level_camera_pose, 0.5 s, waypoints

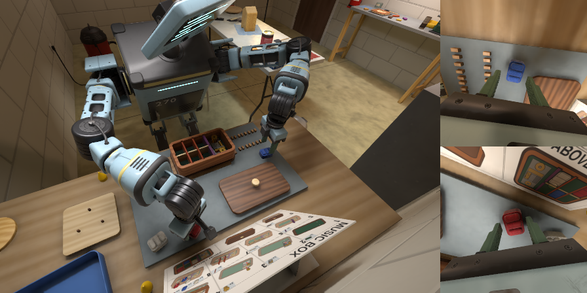R -68 638 210, 0 100 0, -48 0 -87, 52. L 217 609 534, 1 100 1, 34 0 -94, 54. Base. Camera 681, 3 76 65, 100 -3 0
R483659303500600500452500413052 L554652384501600501534500406054 B500500500

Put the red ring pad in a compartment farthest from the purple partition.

R483657303500600500452500413033
